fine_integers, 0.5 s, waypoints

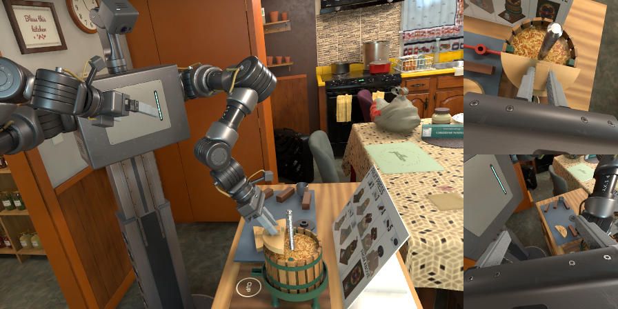R 368 -80 1398, -42 78 -46, 86 50 7, 110. L 546 172 1020, 39 35 -85, 66 -75 -1, 21. Base. Camera 1137 -316 1546, -78 51 -35, 58 80 -14
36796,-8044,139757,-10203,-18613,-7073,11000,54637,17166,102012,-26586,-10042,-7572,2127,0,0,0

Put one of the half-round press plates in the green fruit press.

36803,-7974,139767,-10206,-18613,-7067,11000,55199,17817,99803,-26584,-10043,-7574,29,8,0,-7
